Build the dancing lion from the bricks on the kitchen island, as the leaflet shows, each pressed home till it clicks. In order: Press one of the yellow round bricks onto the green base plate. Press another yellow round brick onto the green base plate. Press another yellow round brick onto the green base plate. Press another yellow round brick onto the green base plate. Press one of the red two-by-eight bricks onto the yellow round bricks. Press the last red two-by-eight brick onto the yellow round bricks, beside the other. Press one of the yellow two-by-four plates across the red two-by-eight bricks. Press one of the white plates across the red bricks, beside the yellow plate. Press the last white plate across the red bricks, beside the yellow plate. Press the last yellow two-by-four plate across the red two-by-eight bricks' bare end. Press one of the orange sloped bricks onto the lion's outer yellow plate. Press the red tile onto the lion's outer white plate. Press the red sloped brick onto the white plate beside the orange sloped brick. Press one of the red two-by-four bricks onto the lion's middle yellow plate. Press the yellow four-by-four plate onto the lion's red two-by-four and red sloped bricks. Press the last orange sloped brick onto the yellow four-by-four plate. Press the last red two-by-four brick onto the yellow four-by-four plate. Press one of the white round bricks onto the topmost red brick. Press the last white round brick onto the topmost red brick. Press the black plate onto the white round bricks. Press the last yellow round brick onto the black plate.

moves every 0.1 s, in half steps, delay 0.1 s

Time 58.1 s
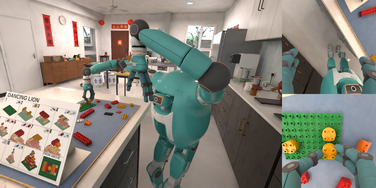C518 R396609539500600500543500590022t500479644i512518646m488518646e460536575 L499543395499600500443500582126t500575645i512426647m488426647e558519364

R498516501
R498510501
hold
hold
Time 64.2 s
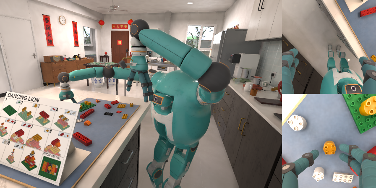C518 R377611488500600500585500552043t500470645i512530646m488530647e442547524 L499543395499600500443500582126t500575645i512426647m488426647e558519364

R500516500t500504500i500495500
R500510500t500504500m500495500
Rt500504500i500495500m500495500
Rt500504500i500495500m500495500
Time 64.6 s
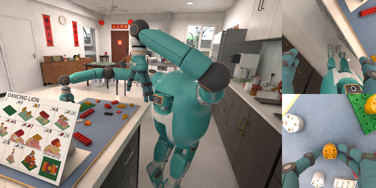C518 R377615488500600500585500552036t500473645i512526646m488525647e442548524 L499543395499600500443500582126t500575645i512426647m488426647e558519364

Rt500504500m500495500
Rt500504500i500496500m500495500
Rt500504500i500496500m500495500
Rt500499500i500496500m500500499
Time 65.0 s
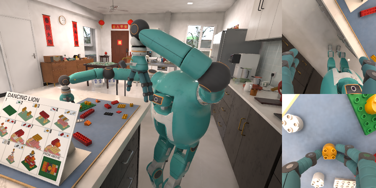C518 R377615488500600500585500552027t500477645i512521646m488520647e442549524 L499543395499600500443500582126t500575645i512426647m488426647e558519364

Rt500504499i500497499m500495498
Rt500516494i500489496m500486495
Rt500523491i500485494m500482494
R500494500
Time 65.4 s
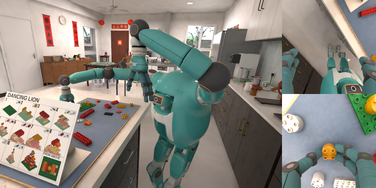C518 R377615488500600500585500552023t500478645i512519646m488519646e442548524 L499543395499600500443500582126t500575645i512426647m488426647e558519364

R500486503
R499478508500496500500i500485495
R500472518502492499500
R499470538502484499500
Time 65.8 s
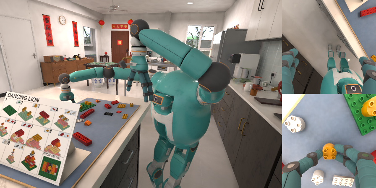C518 R377611489500600500584500554023t500479645i512519646m488519646e442547525 L499543395499600500443500582126t500575645i512426647m488426647e558519364

R499472554500476500500
R499476572500470500500
R500482582500466500500
R498488586499464498500
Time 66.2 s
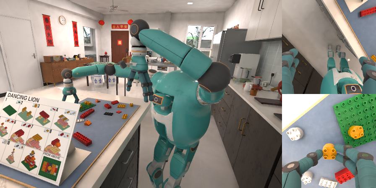C518 R377606503500600500573500569023t500479645i512519646m488519646e443543535 L499543395499600500443500582126t500575645i512426647m488426647e558519364

R498490584499464498500
R499494572502468499500
R500498555502476499500
R500502534500484500500
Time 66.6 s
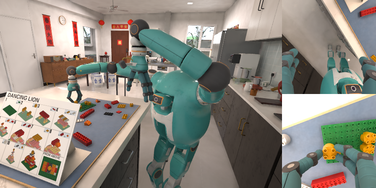C518 R377604519500600500553500585023t500479645i512519646m488519646e445541547 L499543395499600500443500582126t500575645i512426647m488426647e558519364

R500504518500490500500
R499504508
hold
hold
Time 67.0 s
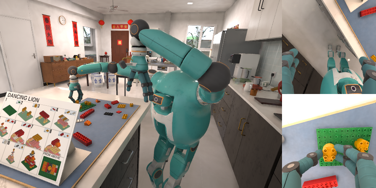C518 R377604523500600500548500588023t500479645i512519646m488519646e446541550 L499543395499600500443500582126t500575645i512426647m488426647e558519364

hold
R499504498
R496510498
R496518498498498501500
R497524497
R500524500
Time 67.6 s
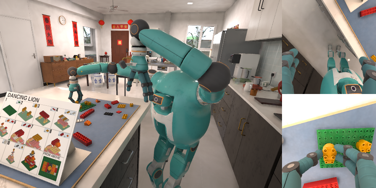C518 R376607523499600500547500588023t500479645i512519646m488519646e446543550 L499543395499600500443500582126t500575645i512426647m488426647e558519364

R502522499
R502516499
R502510499
hold
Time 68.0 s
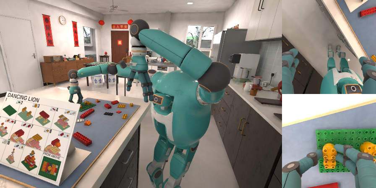C518 R376611523499600500547501588023t500479645i512519646m488519646e445544550 L499543395499600500443500582126t500575645i512426647m488426647e558519364

hold
hold
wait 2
R500500500501498502500
hold
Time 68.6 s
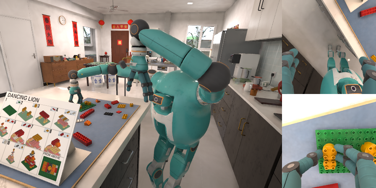C518 R376612522499600500547501588023t500479645i512519646m488519646e445545550 L499543395499600500443500582126t500575645i512426647m488426647e558519364

R502502499
R502506499
R503512500
R501516502500498500500
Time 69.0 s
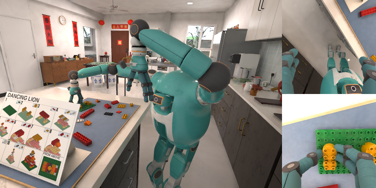C518 R376613522498600500546501589023t500479645i512519646m488519646e446545551 L499543395499600500443500582126t500575645i512426647m488426647e558519364

R501522502t500522491i500484494m500482494
R500530500t500525489i500481493m500480493
R500530500t500527487i500479492m500478492
R501532502t500528486i500478491m500476490
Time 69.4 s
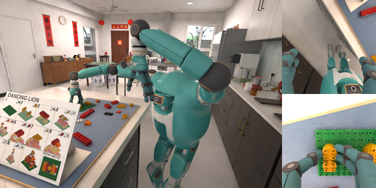C518 R376614522498600500546501589022t500480644i512519646m488519646e446545551 L499543395499600500443500582126t500575645i512426647m488426647e558519364

hold
R501526502
R501518502
R501508502
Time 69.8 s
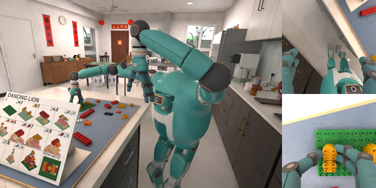C518 R376614522498600500546501589021t500480644i512518645m488518646e446546551 L499543395499600500443500582126t500575645i512426647m488426647e558519364

R501506502
R500504500
hold
hold
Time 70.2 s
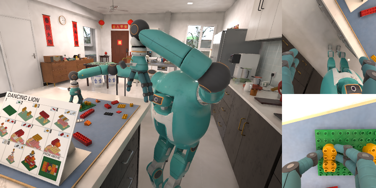C518 R376614522498600500546501589022t500480644i512518646m488518646e445545551 L499543395499600500443500582126t500575645i512426647m488426647e558519364

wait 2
Rt500522491i500484494m500482493
R501502502t500508497i500494498m500494498
Rt500499500i500501500m500501500
R500502500t500498500i500502500m500502500
R500500500t500497500i500503500m500503500
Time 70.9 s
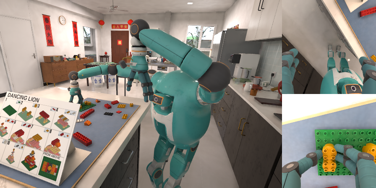C518 R377614522498600500546501589024t500478644i512519646m488519646e446545551 L499543395499600500443500582126t500575645i512426647m488426647e558519364

R500494500t500497500i500504500m500504500
R502482499t500491500i500510500m500510500e500484497
R502470496500502500500t500494500i500506500m500506500
R507464486500508500500t500488501i500512501m500512501
